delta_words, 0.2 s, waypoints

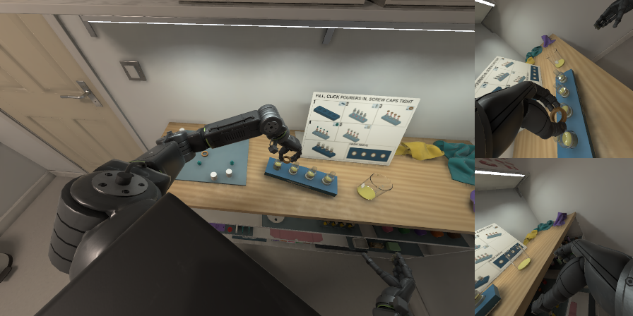R 431 555 57, 2 34 94, 100 1 -2, 81, tips 13 -10 103, 18 89 104, 4 90 105, -11 90 102, -24 88 86. L 189 476 365, 0 100 -1, -100 0 -5, 26, tips 13 -19 104, 20 -57 105, 5 -59 105, -9 -36 47, -18 -35 42. Base. Head 36 52. Camera 1473, 0 79 61, 100 0 0

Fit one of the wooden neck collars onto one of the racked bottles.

R left 1 up 1 tipaway 0t500499500m500500500l500500500 L right 70 up 10 near 20 cw 1 close 14t501488497i499506499m499506498r500501501l501501501 B500499500
